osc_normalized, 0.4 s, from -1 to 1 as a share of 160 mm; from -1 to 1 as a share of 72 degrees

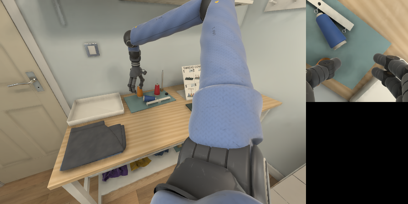R 690 -612 929, 0 1 -100, -12 99 1, 61, tips 0 -42 176, 15 41 178, -15 41 178. Base. Head -52 33. Camera 110 -76 1324, 52 -65 -55, -78 -62 0

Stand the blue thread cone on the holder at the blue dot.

[-0.075, -0.209, -0.131, 0.142, -0.089, 0.144, 0.14, 0.000, 0.000, 0.000, 0.000, 0.000, 0.000, 0.000, 0.000, 0.000, 0.000, 0.000, 0.000, 0.000, 0.000]
